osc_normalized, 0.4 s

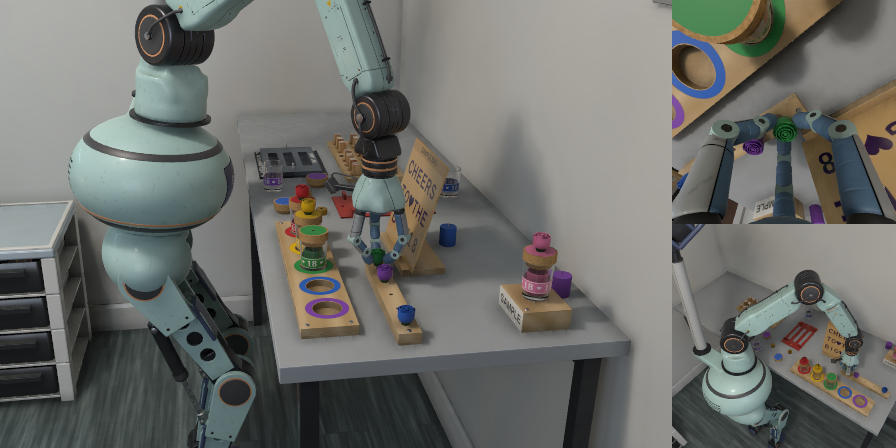R 317 -394 48, 1 0 -100, 91 42 1, 21, tips 0 -17 146, 17 10 146, -16 9 146. Base. Camera 41 -1601 594, 15 92 -37, 99 -16 1

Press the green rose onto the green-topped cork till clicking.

[-0.259, 0.084, 0.341, -0.009, 0.004, 0.209, 0.92, 0.000, 0.022, -0.016, -0.028, -0.017, -0.027, 0.022, -0.014, -0.022, 0.000, 0.000, 0.000]
